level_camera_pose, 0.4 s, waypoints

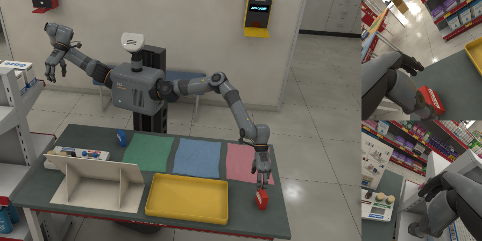R -595 756 1517, -1 100 -1, -45 -1 -89, 58, tips 17 10 124, 27 84 124, 6 84 124, -13 40 67. L 402 1043 1115, 0 100 0, -14 0 99, 91, tips 17 7 124, 28 -100 125, 6 -101 125, -13 -40 67. Base. Camera 1200, 2 55 84, 100 -4 0
R351689629499600499455499411058t500500500i500500500m500500500r500500500 L600761529500600500486500599091t500500500i500500500m500500500r500500500 B500500500

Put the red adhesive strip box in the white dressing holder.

L612771527501600500483500598091r500500499
